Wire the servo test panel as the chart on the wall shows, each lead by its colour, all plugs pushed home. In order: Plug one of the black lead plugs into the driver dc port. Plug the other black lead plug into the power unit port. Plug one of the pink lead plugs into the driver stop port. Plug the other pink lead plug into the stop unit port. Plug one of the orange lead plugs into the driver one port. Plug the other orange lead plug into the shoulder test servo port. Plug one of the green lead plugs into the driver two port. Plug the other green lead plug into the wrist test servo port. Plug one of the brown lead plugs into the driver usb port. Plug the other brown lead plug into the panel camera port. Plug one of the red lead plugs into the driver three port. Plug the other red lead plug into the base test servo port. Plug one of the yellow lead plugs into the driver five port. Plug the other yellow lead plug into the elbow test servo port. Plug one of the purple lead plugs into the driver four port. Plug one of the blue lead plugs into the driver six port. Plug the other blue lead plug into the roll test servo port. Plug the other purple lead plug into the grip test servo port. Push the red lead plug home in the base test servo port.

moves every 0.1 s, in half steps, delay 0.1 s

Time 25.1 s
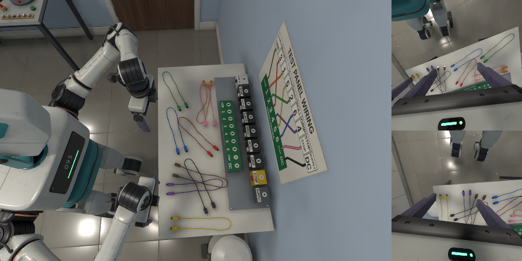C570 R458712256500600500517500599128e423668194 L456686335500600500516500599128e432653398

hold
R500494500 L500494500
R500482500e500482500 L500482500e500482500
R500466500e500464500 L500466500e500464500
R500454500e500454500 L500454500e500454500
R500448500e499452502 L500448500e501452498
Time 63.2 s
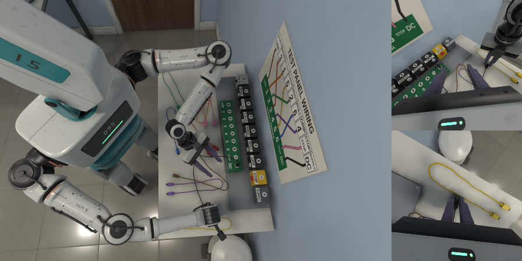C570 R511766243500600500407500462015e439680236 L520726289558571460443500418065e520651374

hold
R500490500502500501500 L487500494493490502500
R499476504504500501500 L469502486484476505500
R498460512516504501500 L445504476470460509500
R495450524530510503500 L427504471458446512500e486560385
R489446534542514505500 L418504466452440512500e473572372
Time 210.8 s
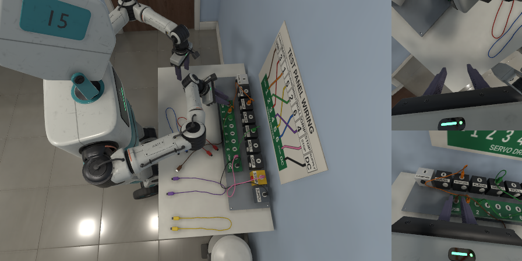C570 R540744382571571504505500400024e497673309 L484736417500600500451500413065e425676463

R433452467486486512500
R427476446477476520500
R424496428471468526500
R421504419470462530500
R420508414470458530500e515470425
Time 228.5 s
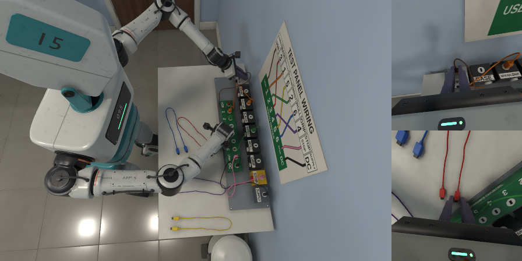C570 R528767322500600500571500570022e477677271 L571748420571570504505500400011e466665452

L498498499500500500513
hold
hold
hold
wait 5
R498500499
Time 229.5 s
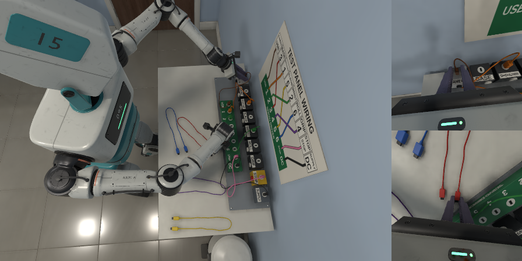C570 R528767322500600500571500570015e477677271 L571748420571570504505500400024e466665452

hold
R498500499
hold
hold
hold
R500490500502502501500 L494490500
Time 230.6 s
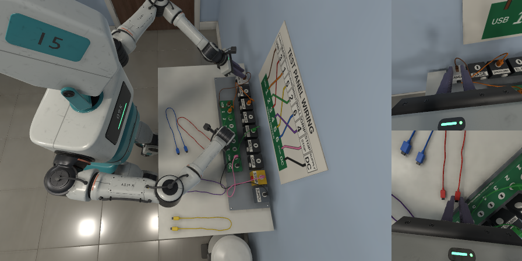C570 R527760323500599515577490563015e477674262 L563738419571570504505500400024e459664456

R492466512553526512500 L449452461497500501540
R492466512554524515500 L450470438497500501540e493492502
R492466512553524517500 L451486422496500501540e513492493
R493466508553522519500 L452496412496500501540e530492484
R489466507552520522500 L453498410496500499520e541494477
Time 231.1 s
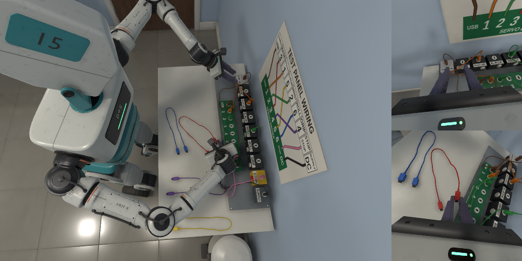C570 R524750326497579561591477535015e470683240 L549729404571571502505497400055e454662459

R486468506552518522500 L455498410496500499500e546494474
R480472502551516524500 L453498410494500500500e552492466
R477476501552514527500 L453498408
R475478499550512526500 L453498408496500501500
R478478497547510525500 L453498410494500500500
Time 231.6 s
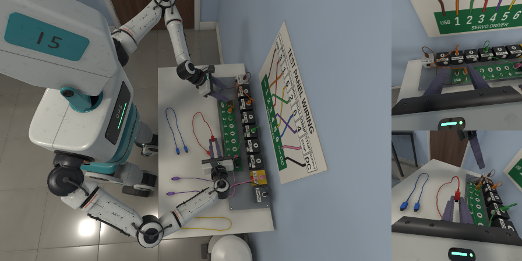C570 R519742327495541591599489510015e458698232 L537728379571570499506493400065e468660451

R484482497536506520500 L453498410494502500500e564496436
R490488499524502512500 L453498410496502501500
R494494500511500505500 L453498410496500501500
L453498410496500501500e560510408
L453496408496500501500e555508398
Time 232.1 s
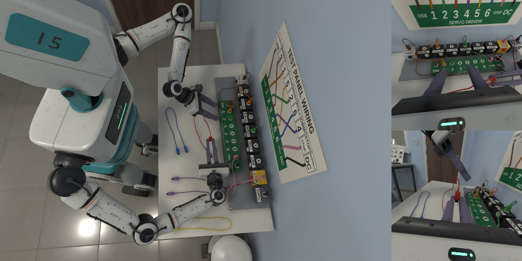C570 R516739326495517598600500505015e452708233 L523727354571570495505488401065e486661432

L453498410496500501500e546510393
L456498413494500500500e535512396
L460498420e525510401
L467498437496502501500e514498423
L478498457e505480443
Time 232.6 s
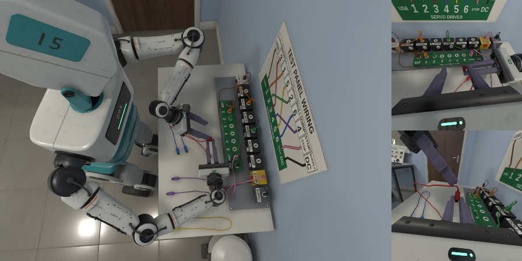C570 R516739326495517598600500505015e452708233 L511727331571570493506484401065e497663403

L491498481e502480473
hold
hold
hold
hold
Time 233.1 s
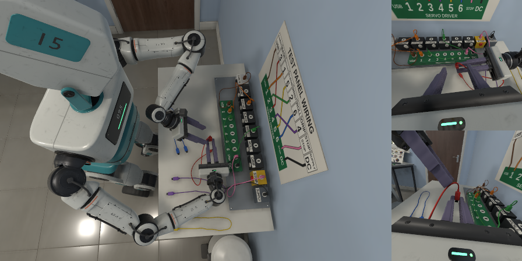C570 R516739326495518598600500505015e452708233 L510726327571570492505483402065e498660396

hold
hold
hold
L511512499
L524524497
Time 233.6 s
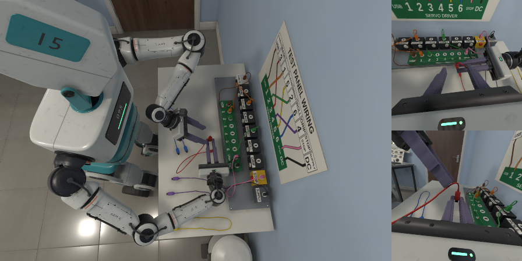C570 R516739326495518598600500505015e452708233 L510726327571570491505483402065e498660396

L533534496
L537536495
L528528496498500499500
L519516500
L512512502501498498460
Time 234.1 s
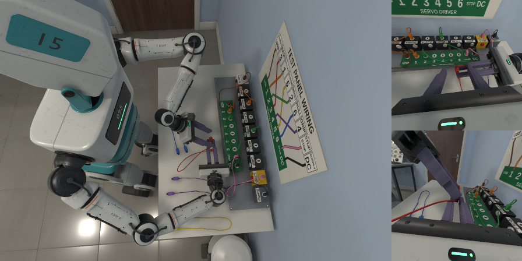C570 R517739326495518598600500505015e452708233 L517734326571570490504482402065e498664398

L508508502503498499460
L507506504502498501460
hold
L505508506504496501460
L501506504504498499470
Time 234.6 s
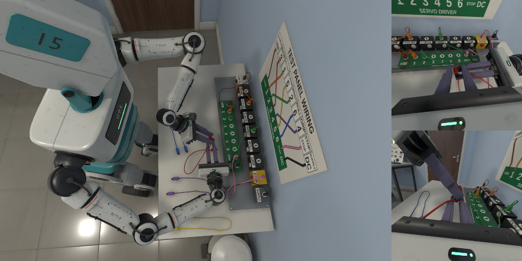C570 R516739327495518598600500505015e452708233 L518734325571569489504481402020e498665399

hold
hold
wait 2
R500496500502500501518
hold
hold
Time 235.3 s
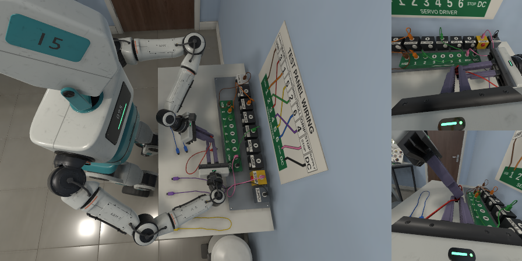C570 R516739326495517598600500505015e452708233 L518735326572569491505482402011e498665398

hold
hold
hold
R500502494
R500500485
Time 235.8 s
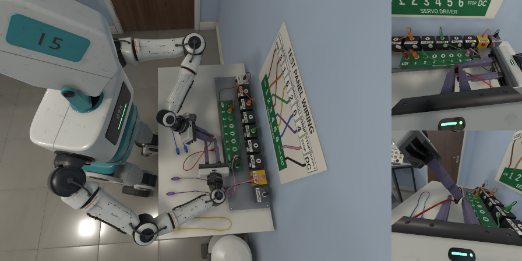C570 R516738326495517598600500505033e452708233 L519735326572569491505482402011e498665398

R501496471 L501498504
R503494457 L503496511502500501500
R504492455 L507494531504500501500e495480528
R502494465 L513488560508500500500
R500496481 L519486581512500502500
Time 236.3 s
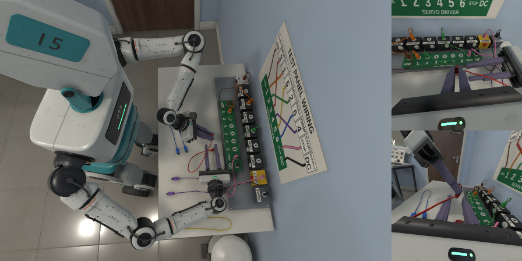C570 R517737318495517598600500505033e451707229 L519734329571570492505484401011e498663401

R500498492 L527488588515498500500
L534498573515498500500
L542510547513500500500e489488530
L543518524512500502500
L533516508508500500500
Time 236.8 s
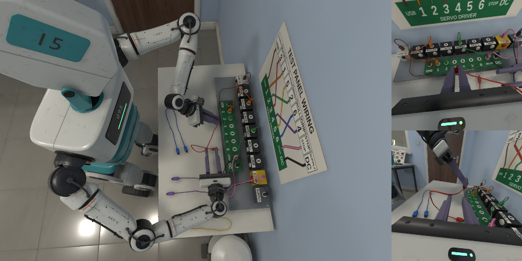C570 R517737315495517598600500505033e450706228 L527733349571571500505496400011e493658417

L518510502504500499500
hold
hold
hold
hold
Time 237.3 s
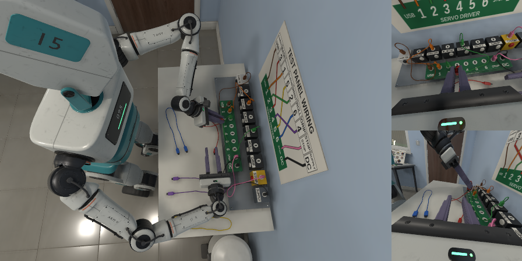C570 R517737315495517598600500505033e450706228 L532736350571571504505500400011e494659416

hold
hold
hold
L488502498
L471502493
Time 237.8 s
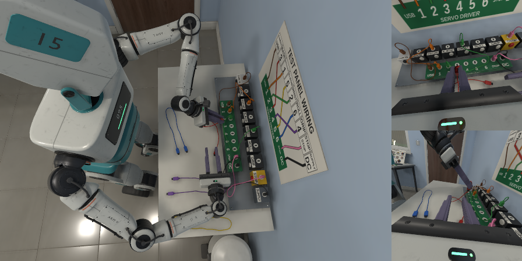C570 R517737315495517598600500505033e450706228 L532736350571571504505500400011e494659416

L450504486
L432504483e513506460
L431504474e516508448
L440502464
L464502447
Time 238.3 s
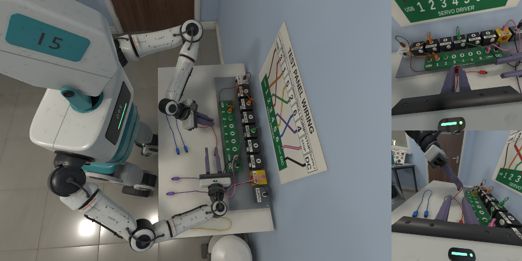C570 R517737315495517598600500505033e450706228 L518736346571570503505500400011e496661408

L490498430
L509496425
L524494430
L543494449e501490471
L561494471
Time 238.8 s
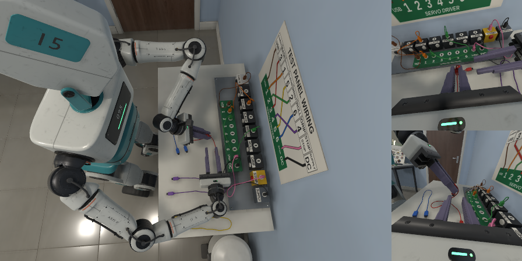C570 R517737315495517598600500505033e450706228 L516736328571571504506501400011e499665390

L576492490
L583492503
L582492511
L574492517
L556496536
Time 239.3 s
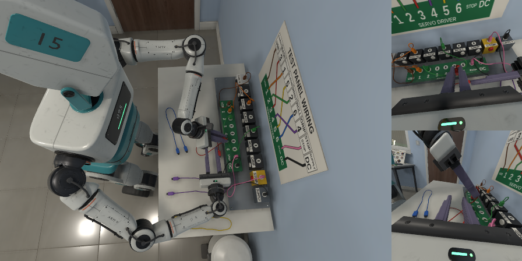C570 R517737315495517598600500505033e450706228 L536734326571571504505500400011e498662393

L537498556e493488556
L516502570e489486563
L502504574
L490506566
L485506556
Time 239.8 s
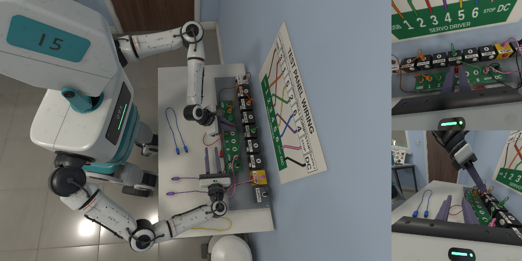C570 R517737315495517598600500505033e450706228 L544734341571570503505500400011e496660409

L485506541
L490504524
L495502511
hold
hold
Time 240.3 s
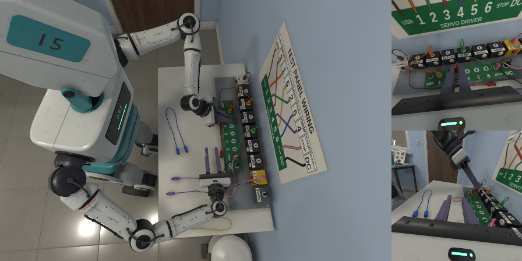C570 R517737315495517598600500505033e450706228 L541735350571570503505500400011e493660418

hold
L500500500
hold
hold
hold
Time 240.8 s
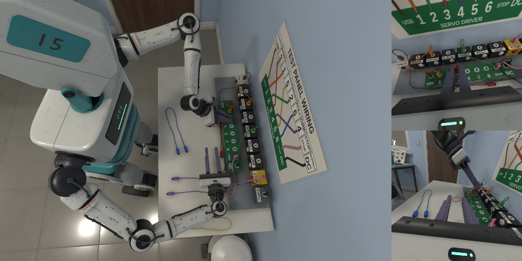C570 R517737315495517598600500505033e450706228 L541735350571571504505500400011e493660418

hold
L506504487
L515510473
L521516458
L524522455e515512450
L523536465e513516458
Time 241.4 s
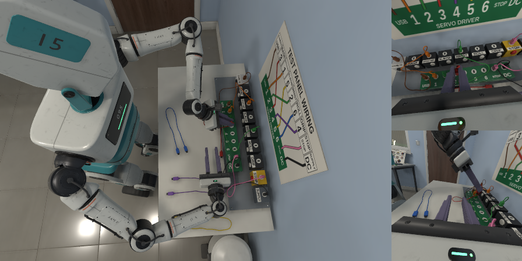C570 R517737315495517598600500505033e450706228 L544737345571571504505500400011e495662412

L521546479
L514548494
L508542502
L502528515
L498514527
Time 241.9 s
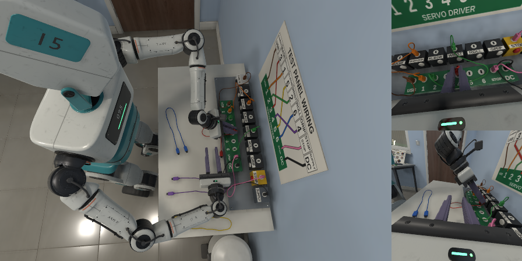C570 R517737315495517598600500505033e450706228 L549748340571571504505500400011e497668405

L498504535
L496500539
L498498535
L498500527
L498500514e498492506
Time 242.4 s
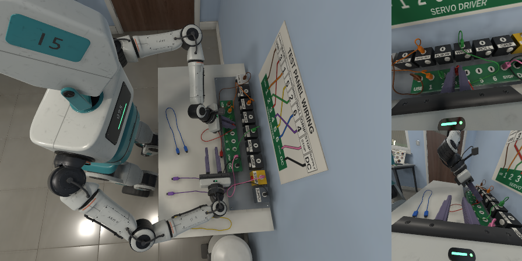C570 R517737315495517598600500505033e450706228 L548750349571570503505500400011e494668414

hold
hold
hold
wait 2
L500502500
hold
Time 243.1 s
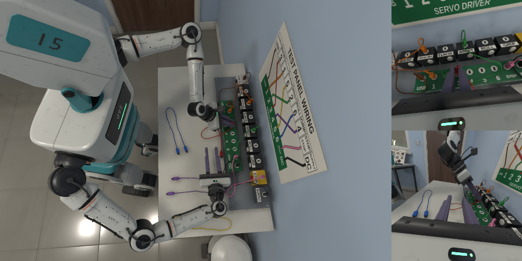C570 R517737315495517598600500505033e450706228 L548750351571570504505500400011e494667415

L502508501
L500512500
L498516499
L498524499499500502500
L498530499
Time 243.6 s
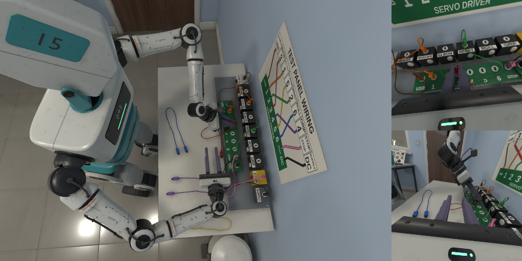C570 R517737315495517598600500505033e450706228 L548751351572570504505500400011e494668414

L496528499
L496526499
hold
hold
hold
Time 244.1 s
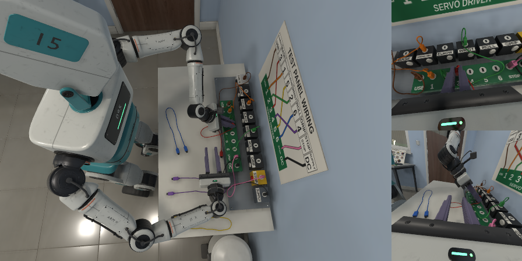C570 R517737315495517598600500505033e450706228 L549753351572569504506500400011e494670414

L496524499
L498516499
L498506499
L498502499
L498498499
hold
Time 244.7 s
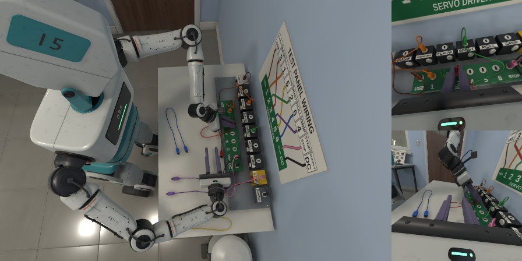C570 R517737315495517598600500505033e450706228 L549753351571570504505500400011e494670414

hold
L496498499500500500514
L496498499500500500513
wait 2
R504500501494500500500 L497494501
R508500502487500500500 L492486500
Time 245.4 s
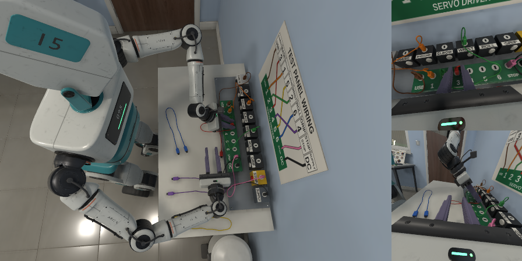C570 R517737315495517598600500505033e450706228 L548752351571570504505500400024e494669414

R516500503475500500500 L482472498
R523504501460500502500e513476498 L467456498e498472508
R529500501449502501500e540424492 L455444496e498464508
R534500500446502500500 L448436492
R533504494444502499500 L443440482497500501540
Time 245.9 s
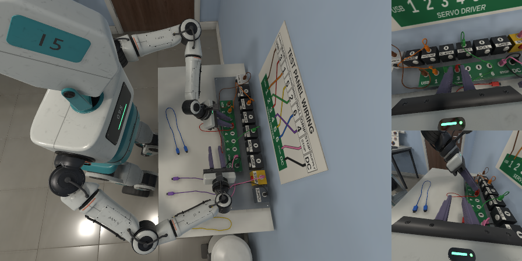C570 R522737316495544590600502505033e456696227 L541743350571570503505500400024e494664416

R525516495444502499500 L435452465491500501540
R519524491442502499500 L430464449489498501540e513492464
R514532490444502499500 L427472439488498498540e518498443
R512536487444504499500 L428478436488500498540e518502436
R512538487444504499500 L432480437487500500527
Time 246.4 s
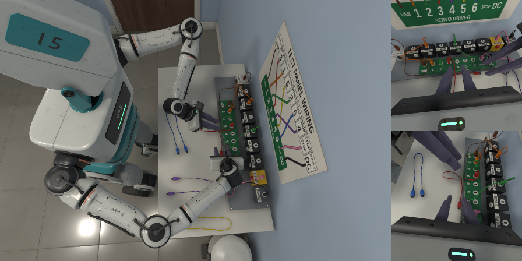C570 R528742314497584555600503501033e469676235 L523730339571570498505492400038e496660409

R512534487444504497500 L443484449487500500500
R510532487446504498500 L461490465492500500500
R508524488455502496500 L477492478
R507516492468502496500
R504508495482502498500 L499500497
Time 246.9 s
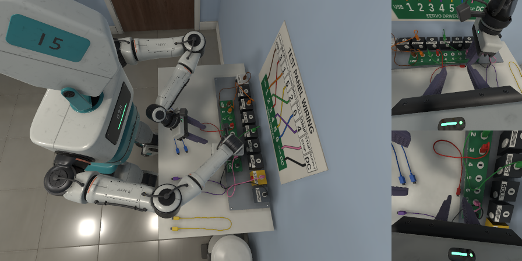C570 R531750310499600508600501497033e477667256 L510726327571570492505483402065e498662396

hold
hold
hold
L500500500498500499500
hold
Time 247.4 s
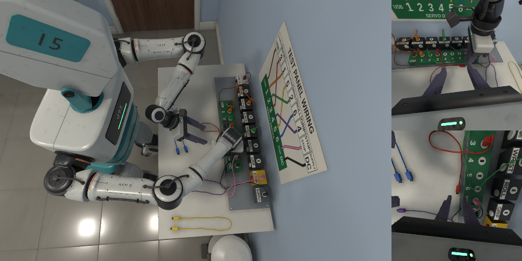C570 R532751310500600500600500496033e478666261 L509726327571570492505483402065e498662396

R500502500
hold
hold
L507500513502502501500
L514500528504504501500
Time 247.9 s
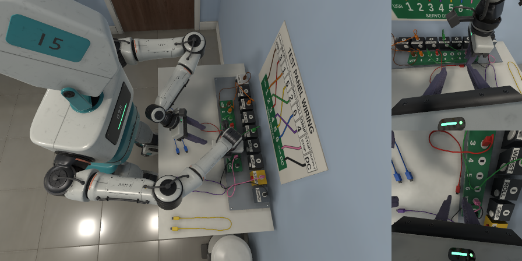C570 R532752310500600500600500496033e477667260 L509726327571569491505482402065e498662396

L524500550506508500500
R499500502499500497490 L533500569508510500500e478476592
R497508503497500489500 L540500581508512500500e464474610
R494518506498502479500 L542498586511514499500e452478615
R495532509498502472500 L542498588511514499500e440484613
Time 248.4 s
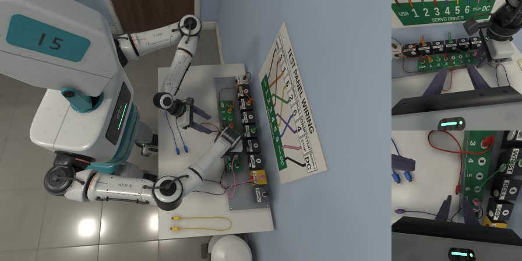C570 R532752310504600499600496496033e477666259 L517726342571570490498488401065e493658417

R498542508500502473500 L542498586511512499500e433490609
R502546507501500484500 L540500581509512499500e428496595
R506544502 L537500575509510499500
R508534500 L528500557506508500500
R504522499 L518500537504504501500
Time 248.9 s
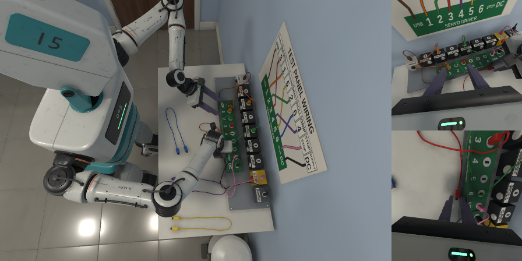C570 R532763312522598499597478495023e477668256 L528726365570570488485498401065e475656444

R498510499 L509500518502502501500
R490508497
R482504498499502502500
R477500499501504504500
R482502498502514515500
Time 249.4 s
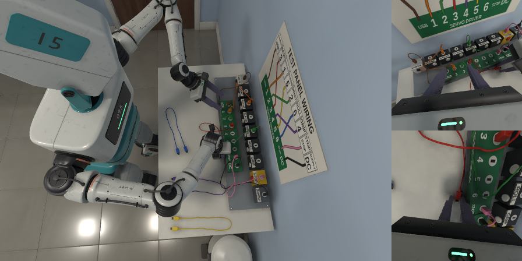C570 R530766312522598499597478495023e477669256 L530726370569571488483500401065e470656449

R490502499504524526500
R496504501506526529500
R499502502503522524500
R499500502502512513500
hold
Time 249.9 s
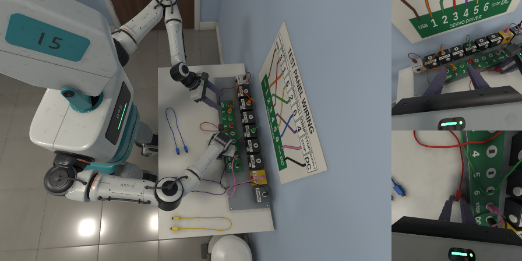C570 R527767311501600500597499476023e477674261 L530726370569571488483500401065e470656449

hold
hold
hold
R500500500498500499477
hold
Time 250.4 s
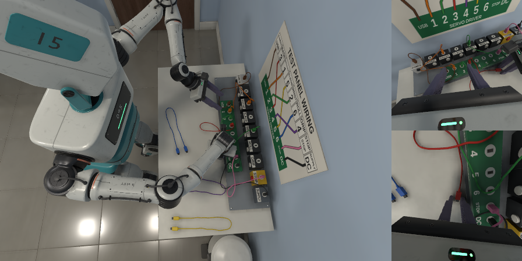C570 R527767312500600500597500475023e477674262 L530726370569571488483500401065e470656449

hold
hold
hold
hold
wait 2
R500492500502500501500 L495500488500498500500
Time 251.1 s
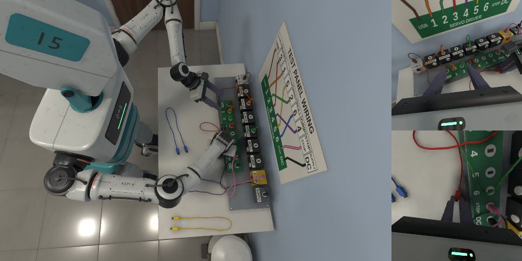C570 R527767312500600499597500475015e477674262 L530726370569571488483500401065e470656449

R500480500506500500500 L490500472498496499500
R499470502515498500500 L481500446496494501500
R496464505527494502500 L473500427494492500500e567492425
R493464508539490502500 L469500413492490500500e575494402
R493466510550490501500 L467500410492490500500e569502392
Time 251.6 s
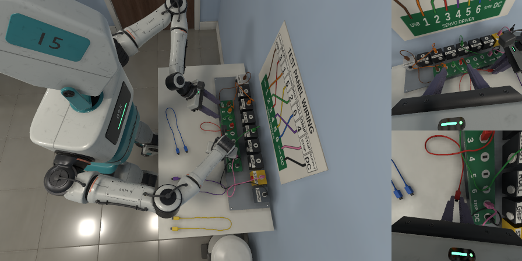C570 R527760313499599514597504478015e476672254 L525726357570571489488496401065e480655438

R492468512554490500500 L466500408491490501500
R493466510555488498500 L466502408491490501500
R493466508554488496500 L468502408492490500500e540518385
R493464508554490496500 L467500410492490500500e528514383
R489466507556492496500 L467500412491490501500
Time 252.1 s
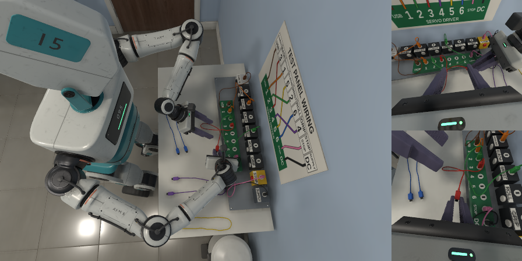C570 R524750315497580560599509492015e467681234 L516726331571570490498488401065e496658408

R485468502554492496500 L471500420494490500500
R482472498554492494500 L479500441496494501500
R480474496555494492500 L487500462496498501500
R479478493552496493500 L493502483
R479478493549496492500 L497500495498500499500
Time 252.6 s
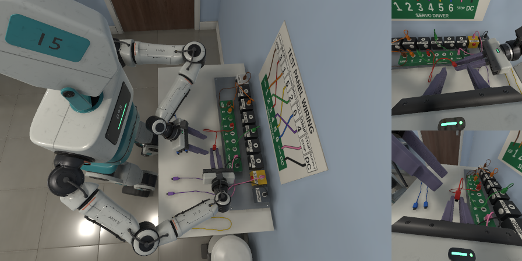C570 R520742315496541591600505503015e456697227 L510726315571570492505483402065e498663385

R483482495536496492500
R490488497522498496500
R496494501511498499500
hold
R500502500500500500500
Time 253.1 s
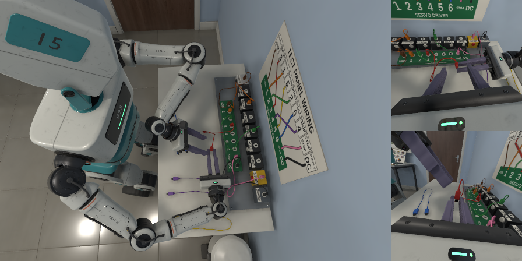C570 R517738314495517598600500505015e451706229 L510726315571570491505483402065e498663384

hold
hold
R500500500
hold
hold
L513510498
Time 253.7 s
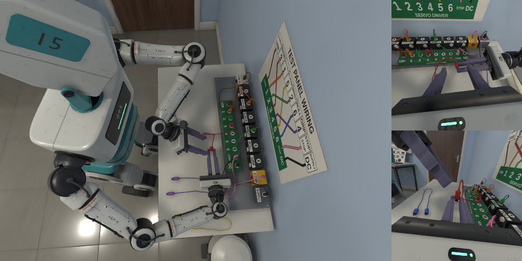C570 R517739314495518598600500505015e451707229 L510726315571570491505483402065e498663384

L526522498
R500500500 L534530498
L535534496
L528526496e499506502
L517516499
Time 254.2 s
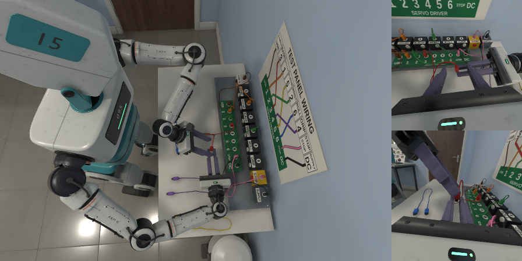C570 R517739314495518598600500505015e451706229 L517732314571570492505483402065e499666386

L506506500
L502502501
hold
L500500500500498500460
L500500500500498500460
